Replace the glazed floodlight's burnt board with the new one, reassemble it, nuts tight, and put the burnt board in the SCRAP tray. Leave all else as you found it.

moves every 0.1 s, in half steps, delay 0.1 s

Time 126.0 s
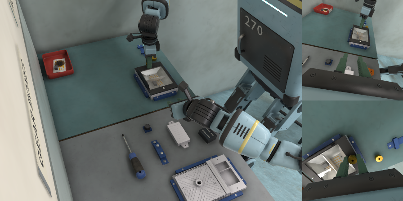C546 R502707509501600500498500600024e527625576 L526686430466557575591501541030e609651348

R500502498500618500500
R500502498500618500500
R500502498500618500500
R500502498500618500500e502504500
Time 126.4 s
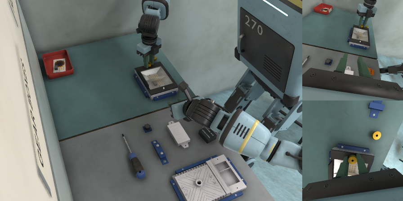C546 R502707509501600500576499565024e528626576 L526686430466557575591501541030e609651348

R500502498500618500500
R500502498500618500500
R500502498500616500500
R498502498500616500500
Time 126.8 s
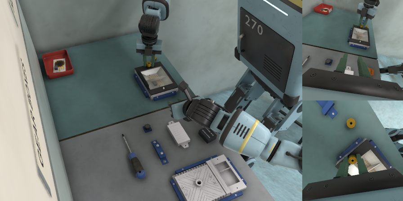C546 R502708509501600501598500480024e529628576 L526686430466557575591501541030e609651348

R498502498500618500500e502506500
R498502498498618500500
R498502498498618500500
R498500498500618500500
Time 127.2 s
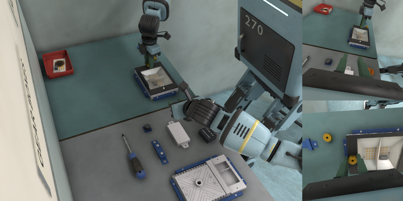C546 R502708509501600500546500411024e530629577 L526686430466557575591501541030e609651348

R498500498500618500500
R498500500500618500500e502506502
R498502500500616500500
R498502500500618500500
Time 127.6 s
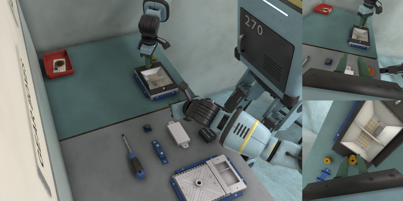C546 R502708509501600500460501408024e531632577 L526686430466557575591501541030e609652348

R498500500500618500500
R498500500500610500500
R498500500500568500500
hold
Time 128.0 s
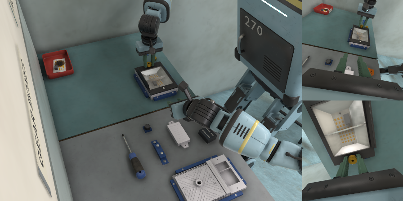C546 R502708508501600500404501472024e532634577 L526686430466557575591501541030e609652347

hold
hold
R498500500500470502511e496490500
R498500500500438502500
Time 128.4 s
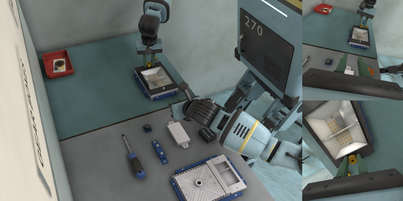C546 R502708508501600500402501482024e532635577 L526686430466557575591501541030e609652348

R500500500500410500500
R502502502500390500500
R500500500500384500500
R500500500502382500500
